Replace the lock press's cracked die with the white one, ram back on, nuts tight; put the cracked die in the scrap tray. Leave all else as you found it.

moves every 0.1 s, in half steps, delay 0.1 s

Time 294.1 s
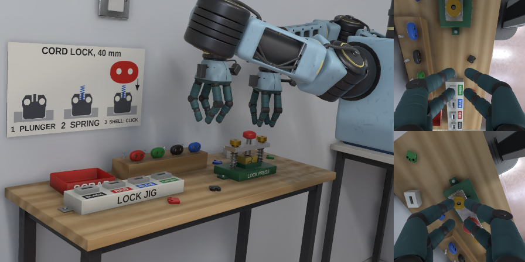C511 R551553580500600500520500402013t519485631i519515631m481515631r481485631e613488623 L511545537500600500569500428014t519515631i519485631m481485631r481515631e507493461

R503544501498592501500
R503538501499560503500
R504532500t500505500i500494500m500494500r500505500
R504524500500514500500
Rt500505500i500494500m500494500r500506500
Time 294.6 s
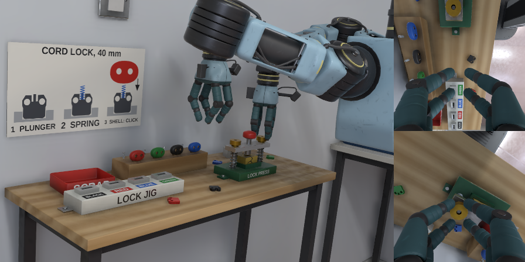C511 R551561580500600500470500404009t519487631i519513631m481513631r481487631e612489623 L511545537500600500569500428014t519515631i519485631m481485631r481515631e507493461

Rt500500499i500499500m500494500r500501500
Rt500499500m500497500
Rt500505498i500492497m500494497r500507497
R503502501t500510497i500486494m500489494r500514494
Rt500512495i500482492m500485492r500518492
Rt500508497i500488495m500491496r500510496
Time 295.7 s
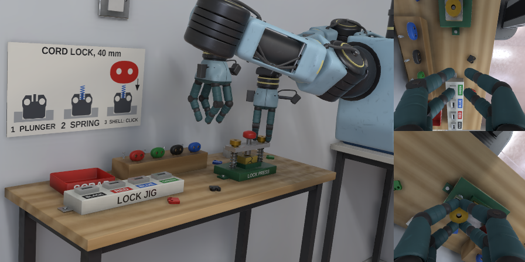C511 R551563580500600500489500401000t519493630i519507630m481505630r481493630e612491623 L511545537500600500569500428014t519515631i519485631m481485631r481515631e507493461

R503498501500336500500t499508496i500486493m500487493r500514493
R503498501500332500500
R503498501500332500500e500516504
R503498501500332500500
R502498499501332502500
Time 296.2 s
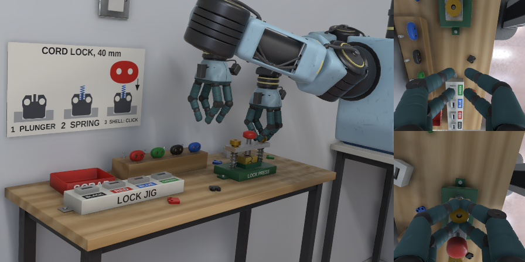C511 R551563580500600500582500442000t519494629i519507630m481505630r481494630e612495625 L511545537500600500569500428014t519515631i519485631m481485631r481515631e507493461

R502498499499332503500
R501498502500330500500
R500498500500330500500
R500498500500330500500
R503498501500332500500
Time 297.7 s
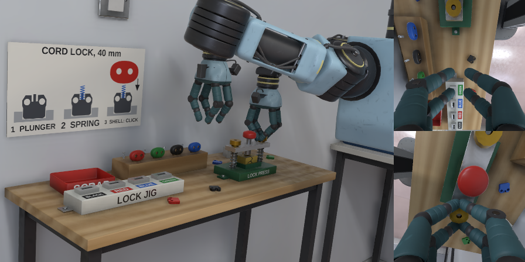C511 R551563580500600500404500528000t519495629i519506630m481504629r481495629e612503626 L511545537500600500569500428014t519515631i519485631m481485631r481515631e507493461

R502496499500380500500t499503499i500492496m500493497r500507497
R502494499t499496501i500501499m500503500r500498500
Rt499492502i500508501m500509502r500492502
Rt499492501i500508501m500510501r500492501
R503496501501496502500t499493501i500508501m500510501r500492501
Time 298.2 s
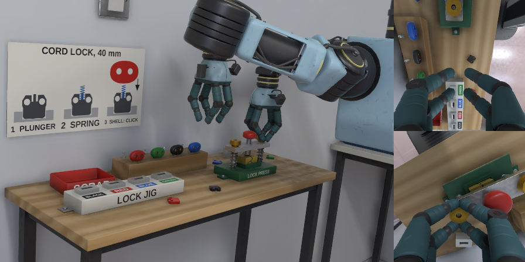C511 R551562580500600500406500466000t519491630i519508630m481507630r481492630e612504626 L511545537500600500569500428014t519515631i519485631m481485631r481515631e507493461

Rt500495501m500506501r500494501
R503500501t500499500m500502500r500498500
R502500499500500500500t500501500i500503501m500499500
R502500499500508500500r500501500
R504496498500550500500r500501500e499490498
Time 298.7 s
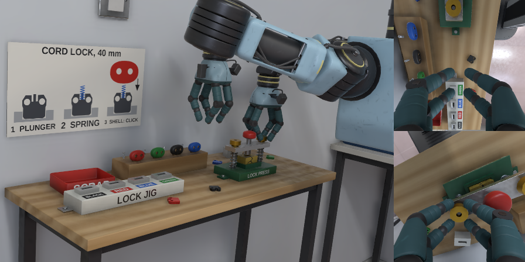C511 R551562580500600500407500464012t518485631i519514631m481515631r481485631e612504627 L511545537500600500569500428014t519515631i519485631m481485631r481515631e507493461

R504492498500598500500
R502490499500638500500r500501500
R502490499500658500500
R503492501500664500500i500501500
R504494500500668500500i500499500
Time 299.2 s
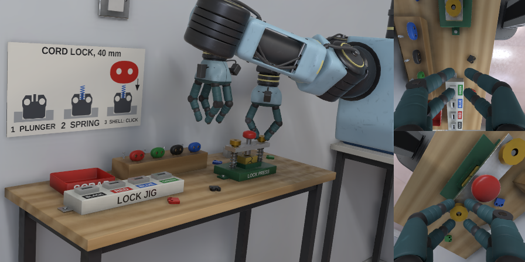C511 R551561580500600500403500524014t518486631i519516631m481514631r481486631e612502626 L511545537500600500569500428014t519515631i519485631m481485631r481515631e507493461

R504498500500668500500e502486499
R504498500500668500500
R503498501500668500500i500499500
R502498499500668500500
R502500499500670500500
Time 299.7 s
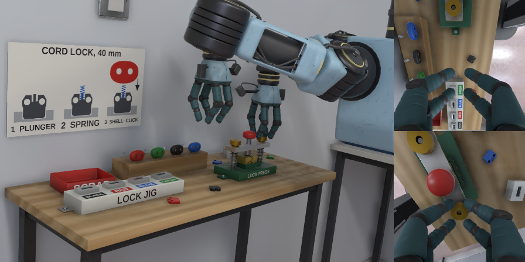C511 R551560580500600500478500598013t518486631i519515631m481514631r481486631e612499626 L511545537500600500569500428014t519515631i519485631m481485631r481515631e507493461

R502500499500670500500e501484497
R503500501500670500500
R503498501501668502500
R504498498501668502500
R504498500500668500500
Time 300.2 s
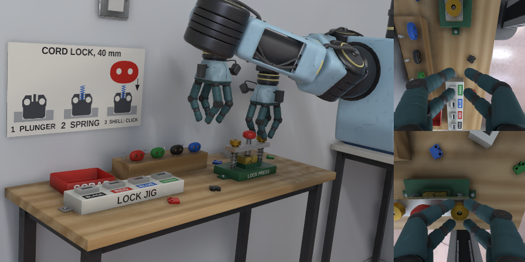C511 R551560580500600500579500562012t518486631i519514631m481514631r481486631e612497625 L511545537500600500569500428014t519515631i519485631m481485631r481515631e507493461

R504498498500668500500e499478494
R502500499500668500500
R503500501500670500500
R503502501500670500500
R503504501500670500500
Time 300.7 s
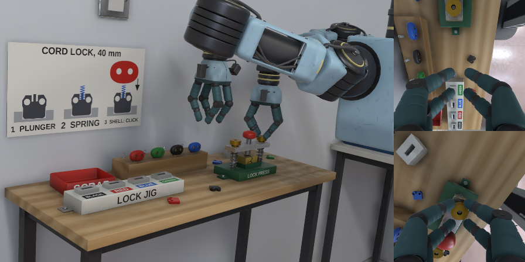C511 R551560580500600500584500446012t518486631i519514631m481514631r481486631e613492624 L511545537500600500569500428014t519515631i519485631m481485631r481515631e507493461

R503508501500668500500
R502508499500668500500e497476488
R502508499500660500500t500505500i500495500m500496500r500505500
R502506499498618501500
R504504500498570501500t500505500i500494500m500496500r500505500
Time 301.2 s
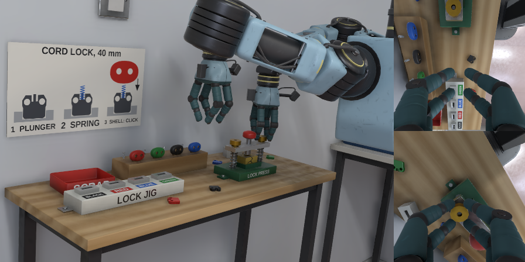C511 R551562580500600500490500400008t518488631i519512631m481512631r481488631e612488622 L511545537500600500569500428014t519515631i519485631m481485631r481515631e507493461

Rt500500499i500494500m500501501r500505500
R502502499500512500500t500503499i500497499m500497499r500503499
Rt500507497i500492496m500491496r500508496
Rt500511495i500486492m500485493r500514492
Rt500511495i500485492m500485493r500515492
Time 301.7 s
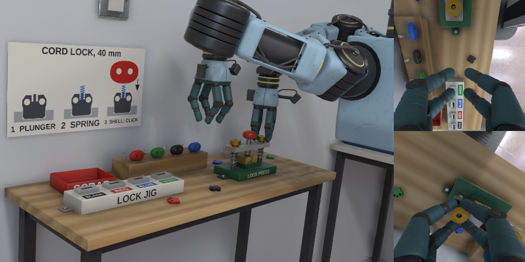C511 R551562580500600500469500405001t519491631i519508631m481510631r481492631e612487622 L511545537500600500569500428014t519515631i519485631m481485631r481515631e507493461

Rt500505498i500491496m500492497r500509496
R503498501500492500500r500509496
R503498501500450500500
R503498501500402500500
R503498501500362500500
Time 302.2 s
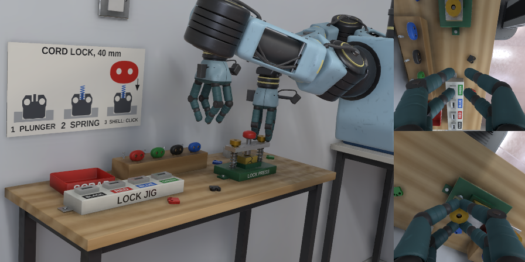C511 R551562580500600500475500403000t519494629i519506630m481506629r481493630e612488622 L511545537500600500569500428014t519515631i519485631m481485631r481515631e507493461

R503498501500342500500t499504498i500490495m500492496r500510495
R503498501500334500500t499505498i500489495m500490496r500512495
R503498501501332502500t499506498i500487494m500489495r500513494
R503498501501332502500t499507497i500486493m500488494r500514493
R502498499501332502500
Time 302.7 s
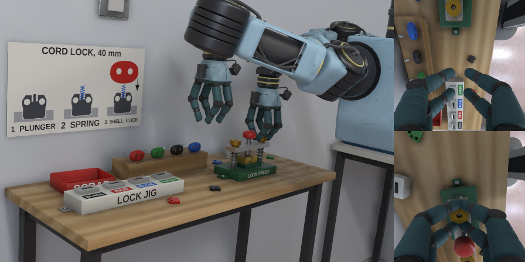C511 R551562580500600500567500426000t519495629i519506630m481506630r481493630e612493624 L511545537500600500569500428014t519515631i519485631m481485631r481515631e507493461

R502498499500332500500r500514493
R502498499500332500500m500488494e499514503
R502498499500330500500
R503498501500330500500
R503498501501330502500
